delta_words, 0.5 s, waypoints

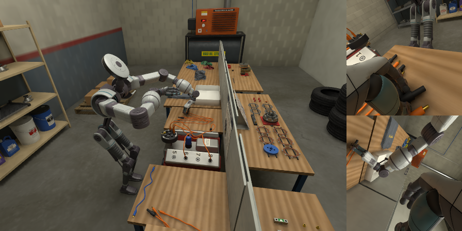R 13 707 1580, 99 15 7, -7 0 100, 44, tips 21 26 153, 34 90 154, 9 90 154. L 113 1126 1903, -10 99 4, 65 4 76, 20, tips 21 -37 154, 33 -78 155, 9 -76 155. Base. Camera 1148, -2 52 85, 100 4 0

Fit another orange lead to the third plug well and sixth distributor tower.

R right 0 open 1t500500500 L left 1 down 3 tipaway 0 close 20t503471491i498513496m499513495 B500500500
